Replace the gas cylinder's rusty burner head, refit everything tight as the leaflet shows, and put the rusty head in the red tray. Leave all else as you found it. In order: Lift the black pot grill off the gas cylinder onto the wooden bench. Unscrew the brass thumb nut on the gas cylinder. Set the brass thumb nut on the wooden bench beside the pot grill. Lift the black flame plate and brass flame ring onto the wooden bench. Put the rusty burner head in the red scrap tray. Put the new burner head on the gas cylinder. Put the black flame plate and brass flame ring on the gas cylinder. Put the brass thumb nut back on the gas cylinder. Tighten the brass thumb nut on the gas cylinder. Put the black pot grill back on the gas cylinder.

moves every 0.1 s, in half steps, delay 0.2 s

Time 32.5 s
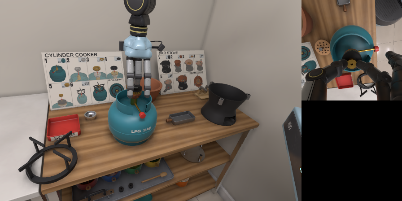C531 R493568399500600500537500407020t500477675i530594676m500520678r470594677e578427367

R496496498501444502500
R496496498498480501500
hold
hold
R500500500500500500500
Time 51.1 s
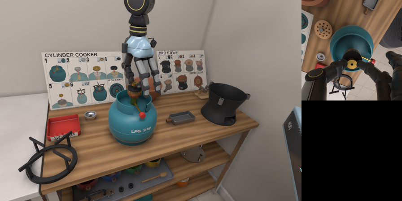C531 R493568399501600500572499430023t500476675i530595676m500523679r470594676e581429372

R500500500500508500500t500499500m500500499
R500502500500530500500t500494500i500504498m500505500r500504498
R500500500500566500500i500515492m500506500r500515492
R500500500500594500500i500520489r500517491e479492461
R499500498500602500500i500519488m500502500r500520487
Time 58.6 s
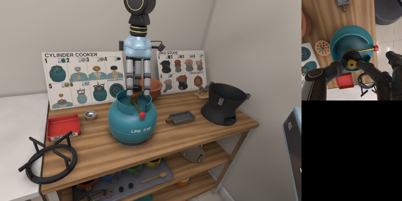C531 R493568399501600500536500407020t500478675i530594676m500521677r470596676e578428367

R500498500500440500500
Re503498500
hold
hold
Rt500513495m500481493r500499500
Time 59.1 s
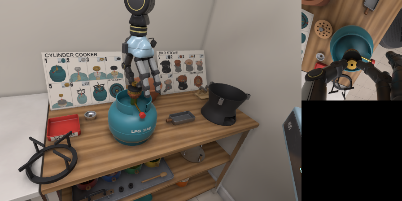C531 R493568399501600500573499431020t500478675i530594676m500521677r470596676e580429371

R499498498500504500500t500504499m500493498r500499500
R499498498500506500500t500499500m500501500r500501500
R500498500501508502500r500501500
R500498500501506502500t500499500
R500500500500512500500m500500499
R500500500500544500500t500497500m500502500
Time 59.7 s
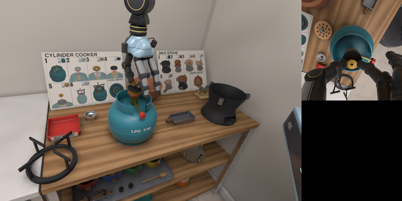C531 R493568399500600500570500428024t500476675i530594676m500523678r470596676e580428371

R500500500500580500500t500495500m500504500
R499498498500598500500t500496500m500504500
R500500500499602498500i500504498r500503498
R501500502499602498500i500516492r500515491
R503500500500602500500t500499500i500517491r500521487
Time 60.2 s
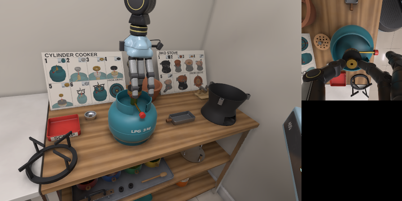C531 R493568399500600500521500402032t500472675i530594676m500527678r470596676e577427365

R502498499500602500500t500498500i500516490r500516490
R500500500500600500500i500514490r500514490
R498500501500598500500i500513490m500501501r500510492
R500500500502596499500
R500500500500596497500i500504496
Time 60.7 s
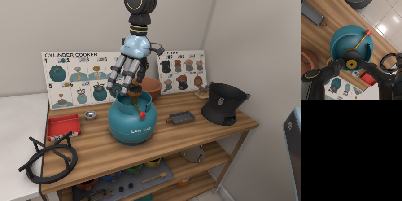C531 R493568399500600500436500423035t500470675i530618663m500528677r470619662e572426357

R500500500499596498500
R500500500500598500500i500502498r500501499e479500464
R502500499500598500500i500505496
R500498497500598500500
R500500500500596500500i500502498
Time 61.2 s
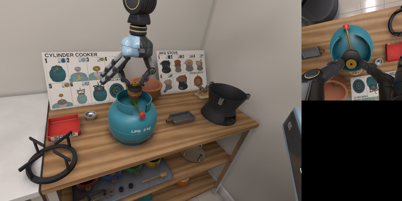C531 R493568399500600500400500500036t500469675i530621660m500529678r470624657e567426348

R501500502500598500500
R500500500502600499500
R499500498500600497500
R499500498500600500500
R500500500500600500500
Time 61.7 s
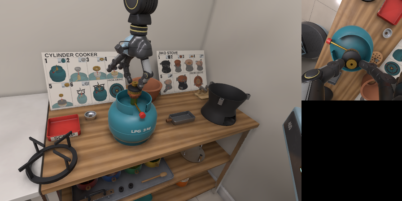C531 R493568399500600500436500577036t500469675i530625657m500529678r470624657e562427340

R500500500500602500500
R500500500500602500500e472512461
R500500500500602500500
R500500500502600499500
R500500500500600497500
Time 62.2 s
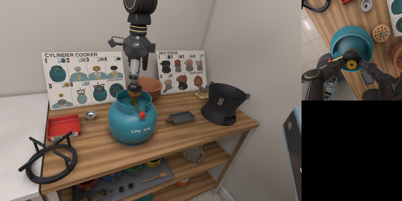C531 R493568399500600500531501595036t500469675i530625657m500529678r470624657e556429331

R500500500499600498500
R500500500500602500500
R503500500502602499500
R500502500502602499500
R498500501500600500500
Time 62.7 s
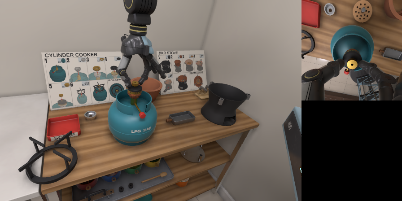C531 R493567399500600500590500543036t500469675i530625657m500529678r470625657e549433322

R500500500500600500500
R501500502500582500500
R500502500500546497500
R501500502
R500500500500500500500
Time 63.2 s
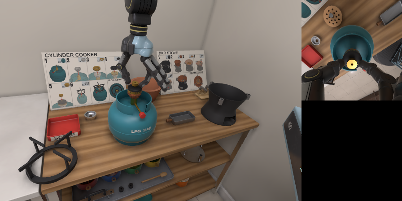C531 R493567399500600500593500464036t500469675i530625657m500529678r470625657e543438314

hold
hold
R500500500498496494500t500502501m500496500e486514498
R498500501495494489500t500506501m500494500
R498500501496492491500t500509500
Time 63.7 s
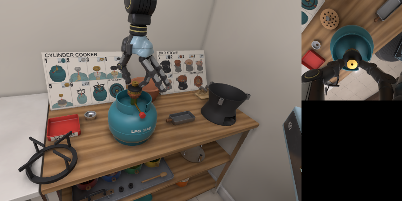C531 R493567399500600500592500462036t500469675i530625657m500529678r470625657e543439314

R500498503499492496500t500505500m500494500
R503498500500492500500t500505500m500499500
R500500500500486500500t500505498i500498502m500491497r500498501
R500500500500454500500t500512495i500493506m500481492r500493506
R502500499500420500500t500518492i500493506m500471487r500492506
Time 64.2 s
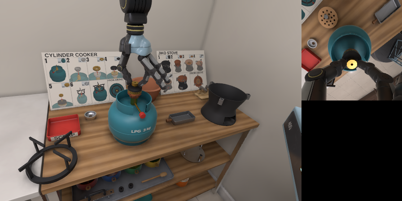C531 R493567399505600498595494468025t500476676i530625657m500524679r470624657e541441315

R500498497498400501500i500492506r500492506
R502498499500396500500t500518493i500492506m500472488r500492506
R502498499501396502500i500492506r500492505
R502498499501398502500i500492505r500492505
R502498499498400501500i500492505r500492505
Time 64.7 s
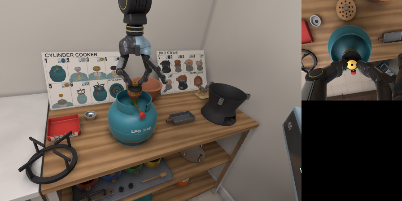C531 R493568399506600502591494542020t500478675i530614666m500521677r470613666e548434321

R500496500498400501500i500492505r500493504
R500498500500400500500i500492505r500493504
R501496502501402502500i500493504r500493504
R501496502500402500500
R501498502498404501500r500494503
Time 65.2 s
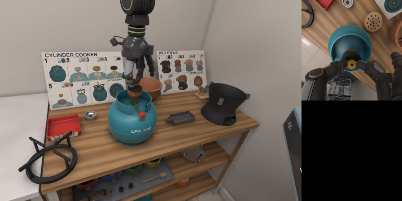C531 R493568399502600506524494597020t500478675i530602673m500521677r470602672e557428330

R501498502498406501500
R501496502500406503500i500498501
R501498502501406502500
R500498503500406500500e523494533
R500496503500406500500
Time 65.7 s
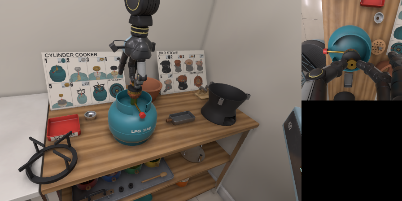C531 R493568399497600505442494582020t500477675i530598675m500521677r470595676e565425340

R498498501498406501500
R500496503498406501500
R500496503500408500500
R498496501500408500500
R498496501500406500500
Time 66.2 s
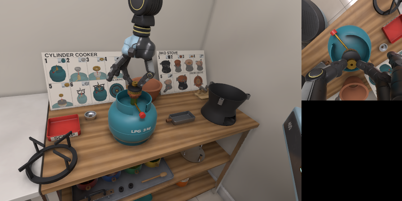C531 R493568399495600501401494512020t500477675i530597676m500520677r470595676e571424349

R500498503498406501500
R498498501498404501500
R500498500500418500500
R500498500500452500500
hold
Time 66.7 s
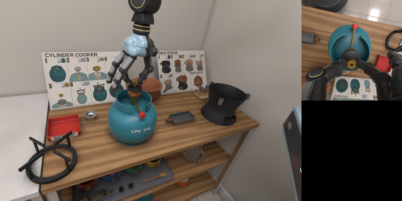C531 R493567399496600496425494434020t500477675i530597676m500521677r470595676e575425359

hold
hold
R500486500
R496470498500502500500
R489462491500510500500
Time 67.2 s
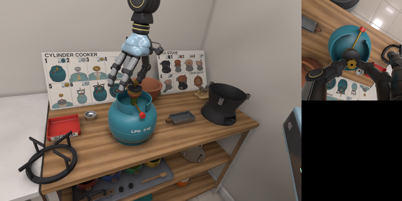C531 R493567399496600496434494425020t500477675i530597676m500521677r470595676e576425360

R479468481500520500500
R469484471499530498500
R463496465499536498500
R459502463499538498500
R459504463499538498500t500519492i500499500m500474489
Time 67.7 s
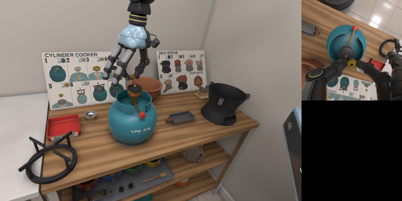C531 R488560395496600496423494436020t500477675i530597676m500521677r470595676e574424354

R462508464499538498500
R464510467502538499500
R466516470502540499500i500498500
R469522471500540500500
R471528474499538498500
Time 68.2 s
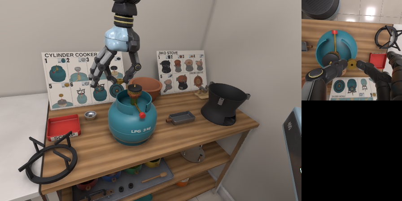C531 R478562386496600497406496466020t500478675i530596676m500521678r470595676e566426349

R474532477500538500500
R476538477500538500500
R480544482500540500500e460522479
R482546486500538500500e460524479
R485550486500538500500
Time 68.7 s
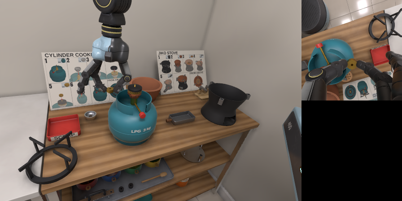C531 R471570380497600498400497501020t500478675i530594676m500521678r470595676e557431344

R487552485499538498500
R485552486499540498500
R485552486500540500500
R485552486500538500500
R486552488502538499500
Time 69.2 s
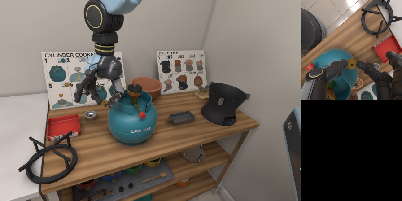C531 R467583377498600499406498535020t500478675i530594676m500521678r470595676e547439340

R485552486500538497500
R485552486500538500500
R485550486500540500500
R486552488500540500500
R485552486500538500500
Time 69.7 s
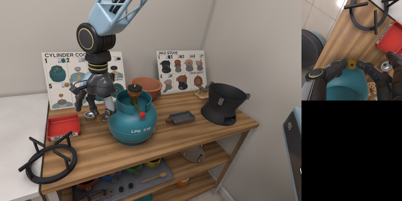C531 R463597373498600500424499565020t500478675i530594676m500521678r470595676e537447335

R485552486500538500500
R485552486500538500500
R486554488499540498500
R486554488500538500500
R491560491500528500500
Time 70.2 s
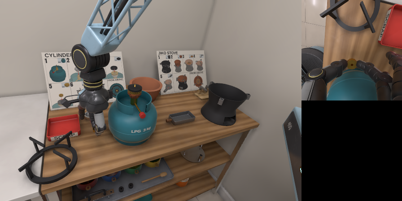C531 R459610370499600500451500587020t500478675i530594676m500521678r470595676e528458331

R495566493500516500500
R498560497
R499546498
R502530499
R500522500
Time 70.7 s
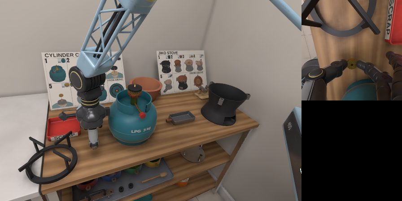C531 R457627368500600499467501594020t500478675i530594676m500521678r470595676e521469330

hold
R500504500
hold
hold
R500500500500498500500t500514495m500479492
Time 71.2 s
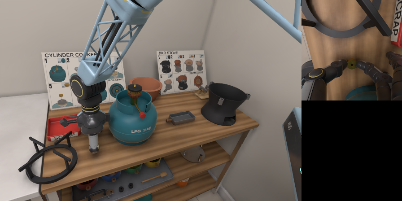C531 R457630368500600500467500594020t500478675i530594676m500521678r470595676e520471331

R500498500500496500500t500505499m500493498
Rt500499500m500500501
Rm500500499
Rt500499499m500500499
Rm500500499
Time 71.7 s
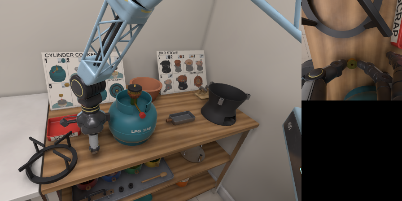C531 R457630368500600500465500594024t500476676i530594676m500523679r470595676e520470331

Rt500497500i500502499m500502500r500502499
Rt500494500i500511495m500505500r500511495
Ri500520489m500505500r500520489
Rt500499501m500501500r500520488
R501490502t500497501i500515490m500502500r500516489
